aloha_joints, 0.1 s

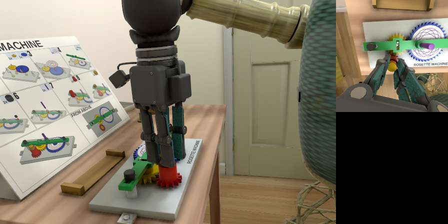R joints 109 -8 87 102 -72 -80 -57, 432 350 77, -1 1 -100, -25 -97 0, 21. Torso joints 438. Camera 272 726 268, 36 -89 -29, -93 -35 -8
[1.909, -0.140, 1.523, 1.788, -1.257, -1.404, -0.996, 0.19, 0.438]

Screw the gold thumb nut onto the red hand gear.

[1.925, -0.144, 1.506, 1.786, -1.244, -1.390, -0.827, 0.11, 0.439]
